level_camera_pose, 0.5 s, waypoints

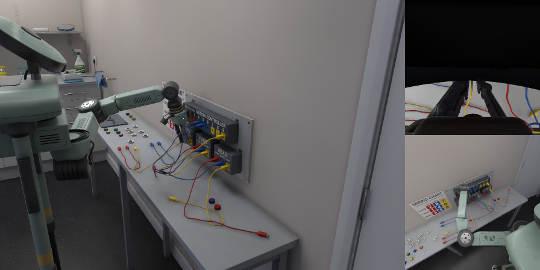R -79 537 1431, 22 97 13, 50 0 -87, 14. Base. Camera 678, 0 34 94, 100 -1 0
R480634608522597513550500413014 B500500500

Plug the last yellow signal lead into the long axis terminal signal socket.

R480634608522597513550500414028
